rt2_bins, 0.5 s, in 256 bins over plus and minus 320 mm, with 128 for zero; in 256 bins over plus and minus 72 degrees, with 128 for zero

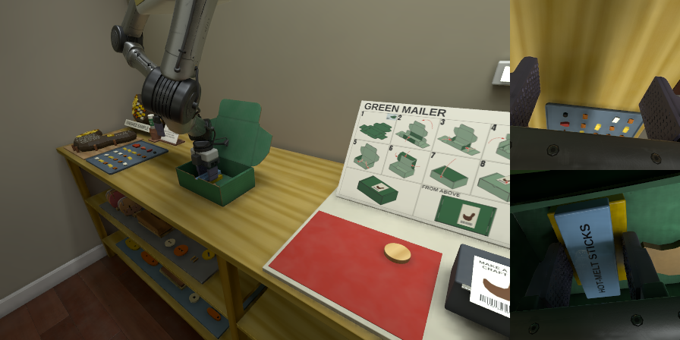R 11 66 32, 0 0 -100, 30 -95 0, 48. L -43 224 183, 0 0 -100, -95 -30 0, 94. Base. Camera -263 -781 478, 44 78 -45, 85 -52 -7

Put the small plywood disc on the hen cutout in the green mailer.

0 129 126 150 128 128 128 124 128 128 128 128 128 128 0 128 128 128
